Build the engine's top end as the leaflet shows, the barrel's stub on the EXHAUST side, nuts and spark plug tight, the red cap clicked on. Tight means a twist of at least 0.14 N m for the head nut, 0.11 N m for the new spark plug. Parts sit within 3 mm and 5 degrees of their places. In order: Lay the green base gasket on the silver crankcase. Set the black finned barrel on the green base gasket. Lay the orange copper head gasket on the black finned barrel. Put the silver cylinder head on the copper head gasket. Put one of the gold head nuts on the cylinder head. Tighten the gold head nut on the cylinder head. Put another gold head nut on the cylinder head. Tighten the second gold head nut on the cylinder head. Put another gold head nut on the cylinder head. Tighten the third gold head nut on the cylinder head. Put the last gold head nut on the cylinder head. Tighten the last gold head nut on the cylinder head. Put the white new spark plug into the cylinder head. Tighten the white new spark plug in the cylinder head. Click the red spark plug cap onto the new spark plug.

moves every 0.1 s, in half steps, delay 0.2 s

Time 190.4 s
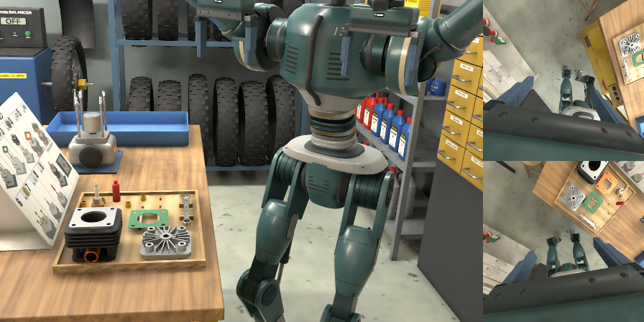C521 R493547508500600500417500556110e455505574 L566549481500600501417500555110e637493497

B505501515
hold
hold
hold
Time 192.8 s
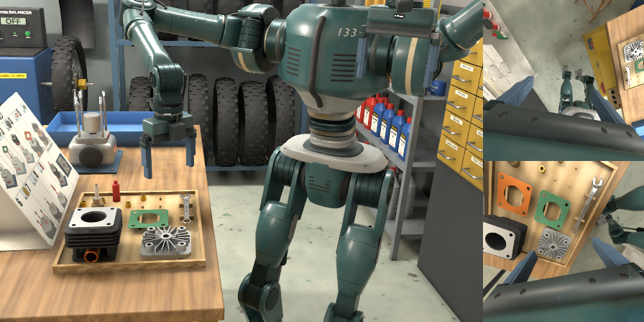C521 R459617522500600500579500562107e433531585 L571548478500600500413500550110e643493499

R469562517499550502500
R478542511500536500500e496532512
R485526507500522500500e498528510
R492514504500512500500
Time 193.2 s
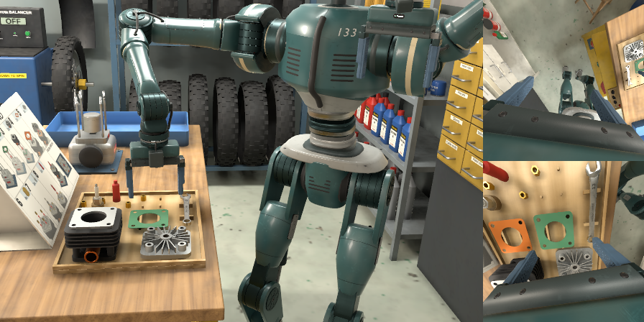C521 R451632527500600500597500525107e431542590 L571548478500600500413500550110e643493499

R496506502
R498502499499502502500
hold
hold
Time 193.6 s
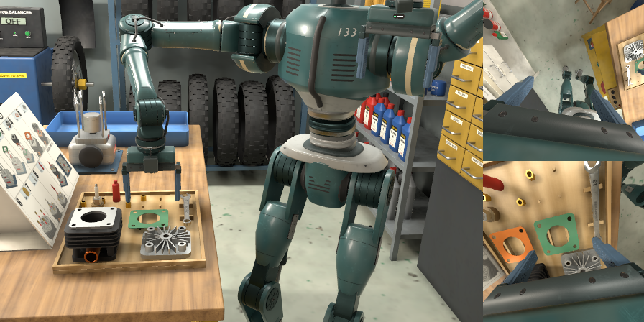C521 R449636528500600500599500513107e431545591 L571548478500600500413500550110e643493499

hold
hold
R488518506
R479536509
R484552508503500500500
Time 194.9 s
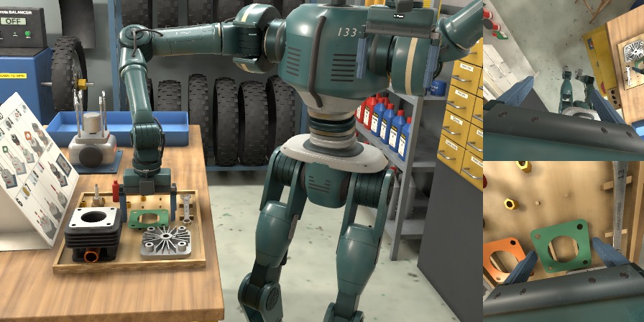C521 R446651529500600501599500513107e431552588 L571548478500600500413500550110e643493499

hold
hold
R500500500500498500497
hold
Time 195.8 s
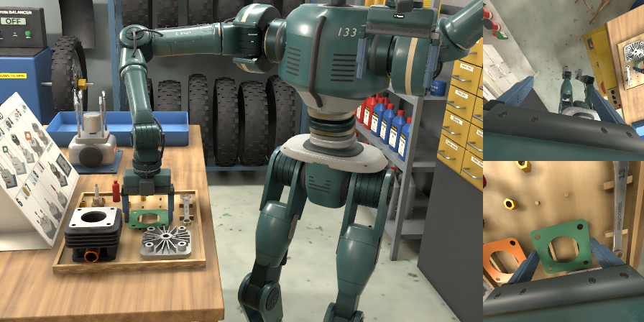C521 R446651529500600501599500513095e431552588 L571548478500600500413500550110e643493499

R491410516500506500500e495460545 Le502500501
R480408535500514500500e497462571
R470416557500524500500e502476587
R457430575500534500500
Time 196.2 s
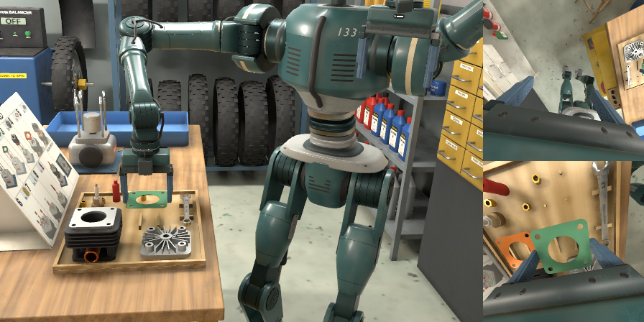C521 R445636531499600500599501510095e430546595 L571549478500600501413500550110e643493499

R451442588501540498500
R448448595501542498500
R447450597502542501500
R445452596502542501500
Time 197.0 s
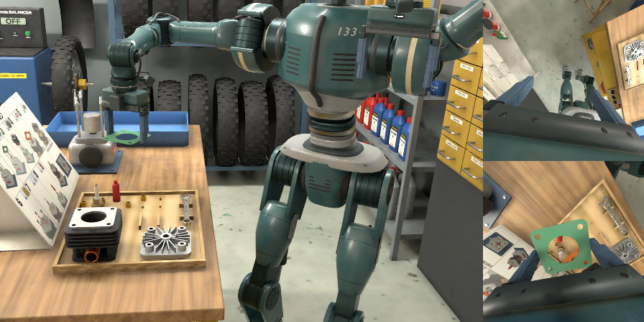C521 R425609567500600499590500456095e442550641 L571549478500600501413500550110e643493499

R444454597502544501500
R444454597503544500500
R444456597501542498500e525486527
R443458599500544500500e524460529
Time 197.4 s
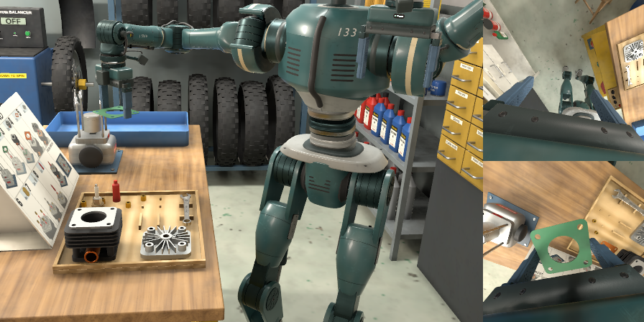C521 R414598589500600500571500429095e452556652 L571548478500600500413500550110e643493499

R443460599502544501500e520452524
R443460599502542501500e516450516 Le500498500
R445464596500540500500e510452510 Le500502500
R451470583502536501500e502466501
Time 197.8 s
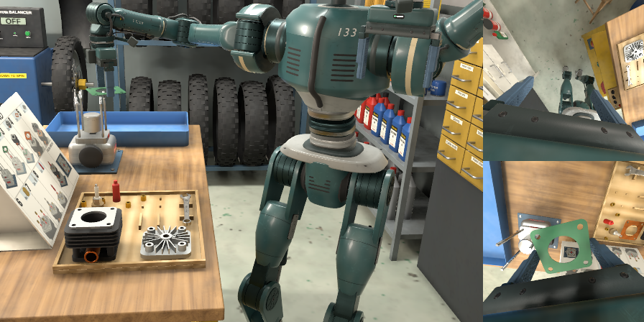C521 R402589611501600500544499410095e457551658 L571548478500600500413500550110e643492499

R460476567502530501500e501480498
R472486546502520501500e495490497
R483492527500512500500e495490497
R491496513500506500500e503486500
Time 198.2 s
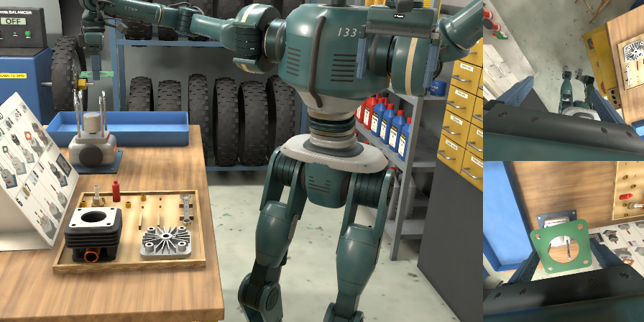C521 R392582629501600500518499402095e458543659 L571549478500600500413500550110e643493499

R497498508e498490499
R498496503e498498499
Re498498499
hold
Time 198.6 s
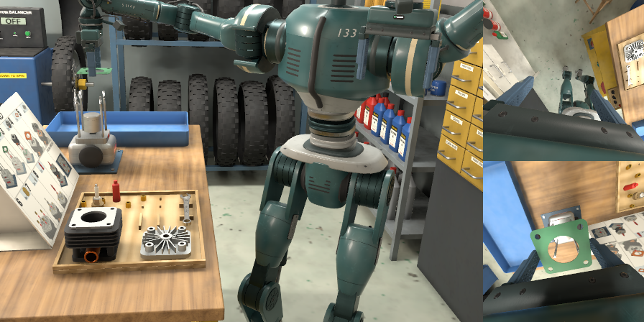C521 R390580633501600500512500401095e458541659 L571549478500600501413500550110e643493499

R500500500
hold
hold
R491522499500502500500
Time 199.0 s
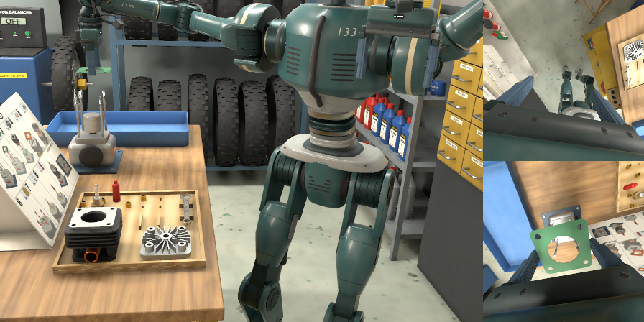C521 R390580634501600500513500401095e458541659 L571548478500600501413500550110e643493499

R482546497
R478560497503502500500
R478562499
R487550501
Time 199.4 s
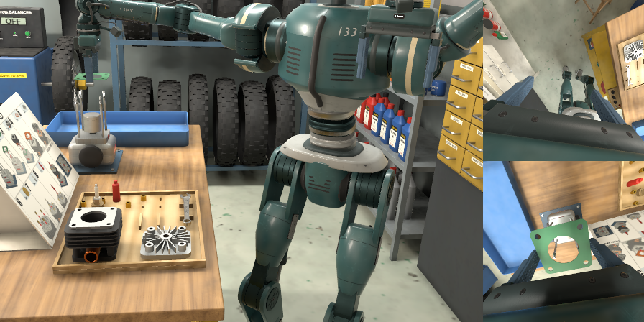C521 R387587633501600500511500401095e457541658 L571548478500600500413500550110e643493499

R494532501500500500500
R498518499
R500510500
hold
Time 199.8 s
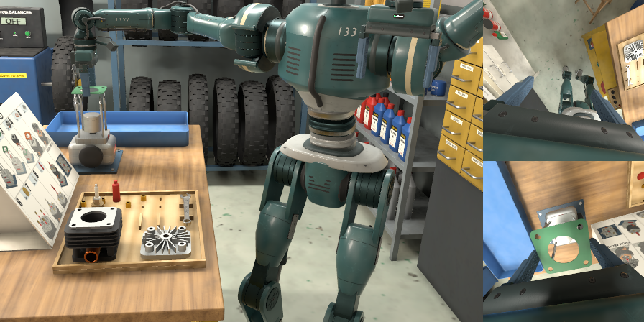C521 R385596633501600501511501401095e455542656 L571548478500600500413500550110e643493499

hold
hold
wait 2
R500508500
R503516500
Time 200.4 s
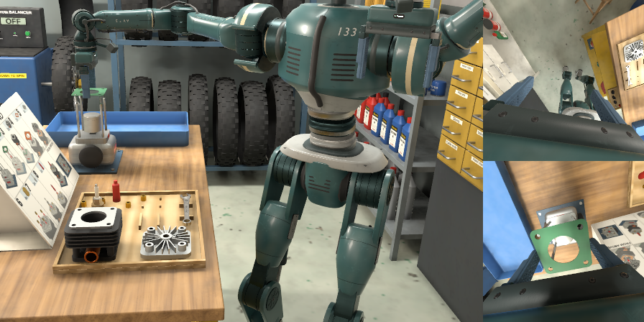C521 R385597633501600501511501401095e455542656 L571548478500600500413500550110e643493499

R503524500
R500534500500502500500
R500554500e497512498
R500570500
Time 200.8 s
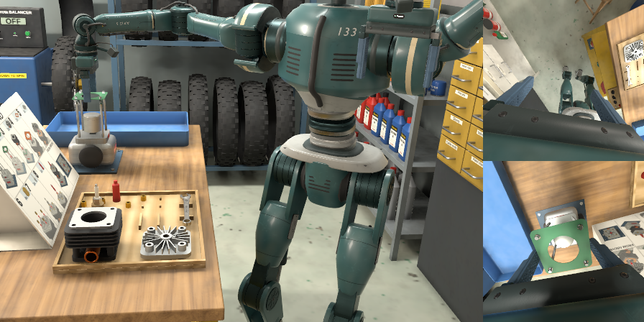C521 R385601633501600501511501401095e455542656 L571548478500600500413500550110e643493499

R500578500
R500580500
R500576500
R500566500
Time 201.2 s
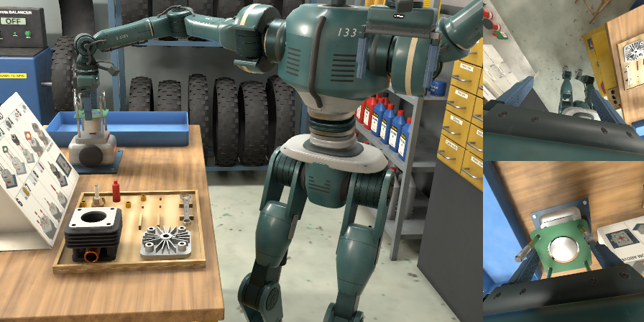C521 R385617633501600501510501401095e454544655 L571548478500600500413500550110e643493499

R500546500
R500528500
R500514500
R502508501
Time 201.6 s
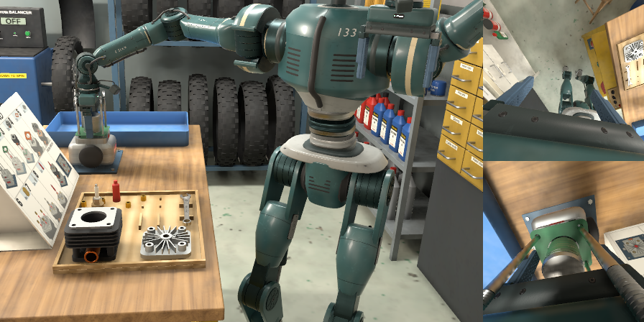C521 R385629633501600501510501401095e450545652 L571548478500600500413500550110e643493499

R502510501
R500510500498500499509
hold
R499506502
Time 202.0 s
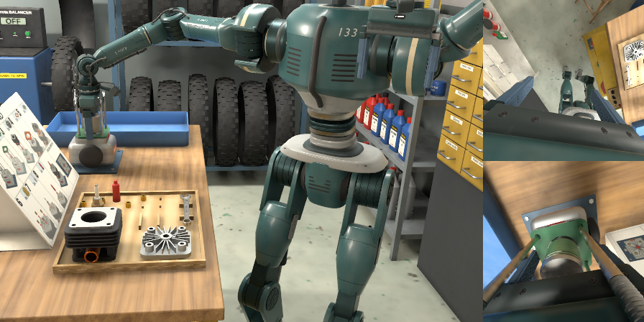C521 R385630633501600502510502401096e450545651 L572549478500600501413500550110e643493499

hold
hold
hold
hold
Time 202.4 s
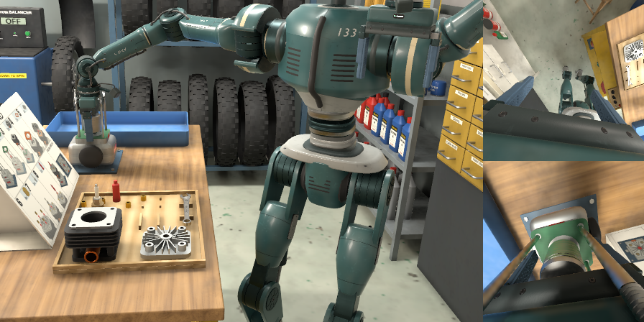C521 R385631633501600501511501401104e450545651 L571548478500600501413500550110e643493499

R500476500
R500450500e516502519
R502428501e518500520
R501414498
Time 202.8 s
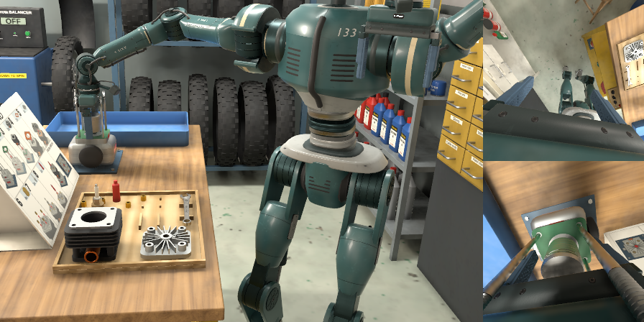C521 R385627633501600501510501401104e450545652 L571548478500600500413500550110e643493499

R500406500
R500404500
R500404500
R502408494500498500495
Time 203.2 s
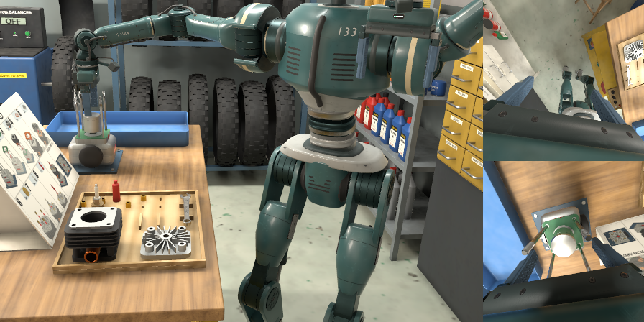C521 R385611633501600501510501401104e454543656 L571548478500600500413500550110e643492499

R509424467500494500500e493498495
R518444437501490498492e488506489
R524476410501484498500
R530502394500482500492
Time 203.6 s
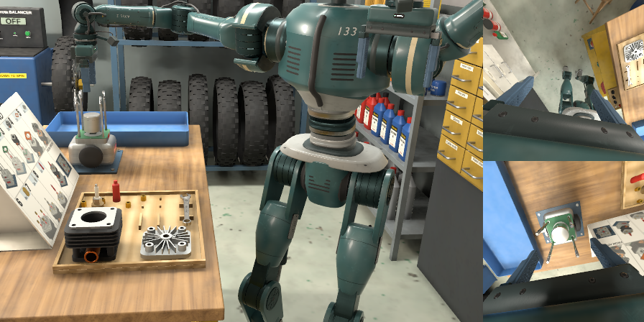C521 R386592631501600501512501401099e455542656 L571548478500600500413500550110e643492499

R532516388500482500500
R532520388498482499492
R532524388498482499500
R534526389498482499493
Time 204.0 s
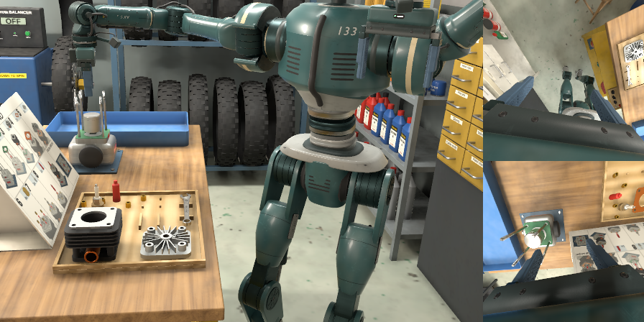C521 R392591606500600502526501403080e451542652 L571548478500600500413500550110e643492499

R533528391500482500500
R531530393499480502492
R530532391497480500500
R530532391498482499492
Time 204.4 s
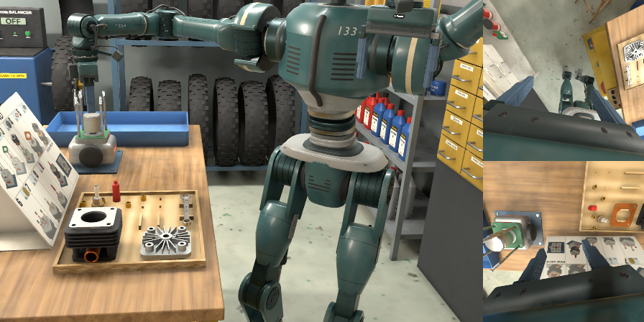C521 R399596582500600502539501408065e443544643 L571548478500600500413500550110e643492499

R531534393500482500500
R531534393500482500493
R530532391499482502500
R530532391499482502492
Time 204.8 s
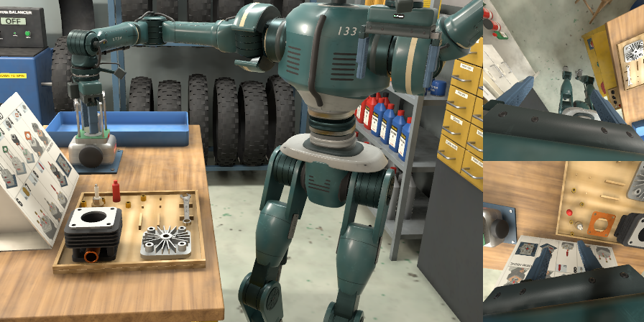C521 R405603561500600501550501414054e436547628 L571548478500600500413500550110e643492499

R531532393500482500500
R531532393498482499492
R530534391497482500500
R531534393499482502493
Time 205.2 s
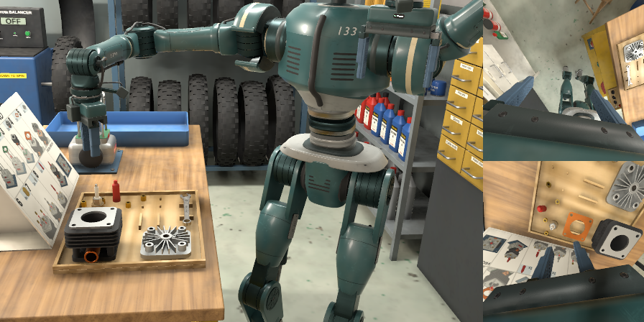C521 R412611534500600501563501422034e431553608 L571548478500600500413500550110e643492499

R530532394499482502500e512514399
R529530396497482500495
R525524412497484500500
R519520431499488502500
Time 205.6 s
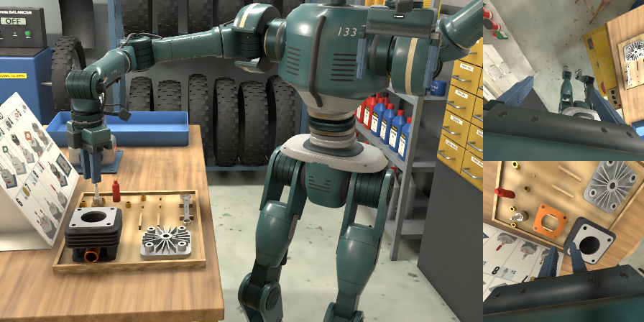C521 R418619510500600500573500432020e432557586 L571549478500600500413500550110e643493499

R512514455499492502500
R508508471
R503504485500498500500
R501502491
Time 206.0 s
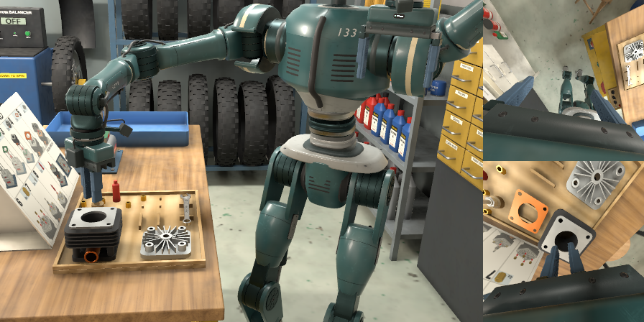C521 R422622497500600500579500438019e437560571 L571548478500600500413500550110e643493499

hold
hold
R500500500
hold
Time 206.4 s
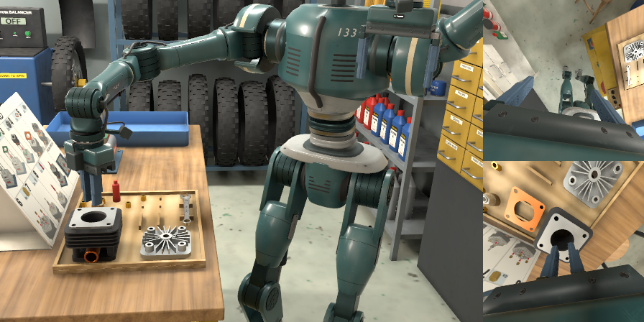C521 R423623495500600500579500439019e438560568 L571548478500600500413500550110e643493499

hold
R499520504
R498540506
R497548505
R499546502
R500536500
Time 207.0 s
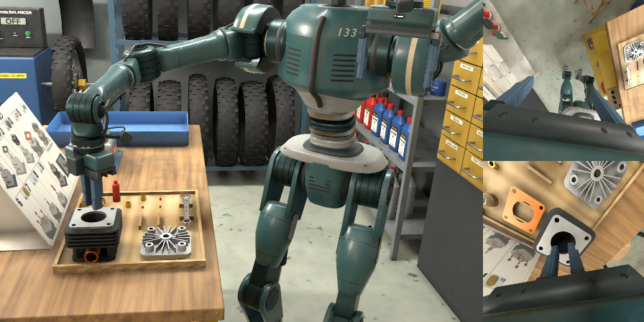C521 R422627496500600500579500439019e438562568 L571548478500600500413500550110e643493499

R503524500
R500512500500500500500
R500506500
R500504500
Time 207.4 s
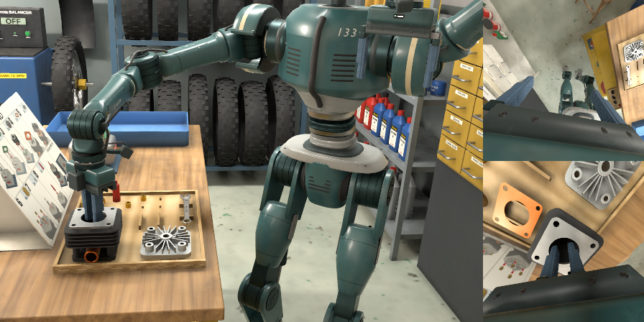C521 R422635496500600500579500439019e440565567 L571548478500600500413500550110e643493499

R500502500500500500518
hold
R500500500500502500500
hold
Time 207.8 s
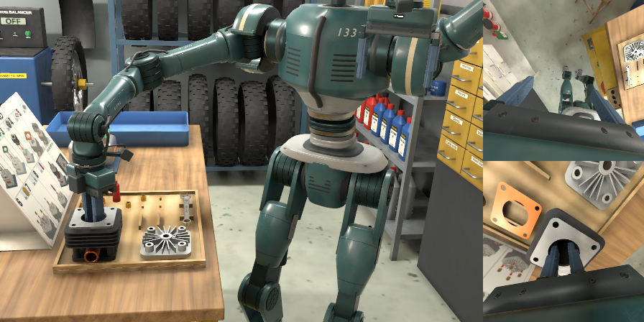C521 R422636496500600500579500439022e440566567 L571548478500600500413500550110e643493499

R500500500500500500500
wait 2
R499476502
R499448502500498500500
R498412503
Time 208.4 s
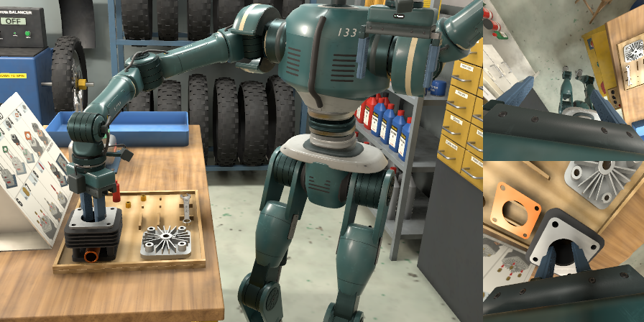C521 R422636496500600500579500438032e440566567 L571548478500600500413500550110e643493499

R498392513498494499500
R489396536500488500500
R483410556499480502500
R478428577499474502500
